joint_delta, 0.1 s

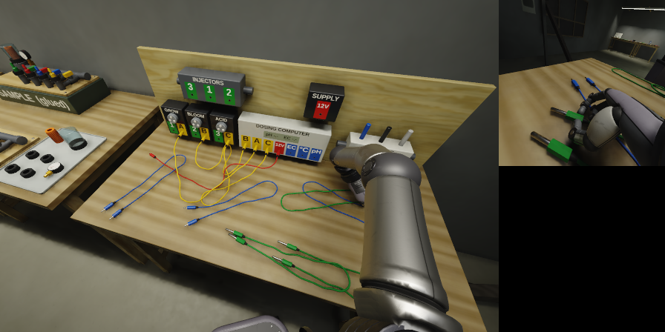R joints 100 36 9 52 122 86 17, 407 -510 4, -9 -61 -79, -99 14 0, 3, tips 14 26 91, 18 48 92, 6 36 55, -9 34 51. Torso joints 711. Base. Head -12 48. Camera 128 -19 602, 66 -14 -74, -21 -98 0

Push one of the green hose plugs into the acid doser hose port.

R512501497509497504503498t501508497i500492496m500501498r500500498 B500500500
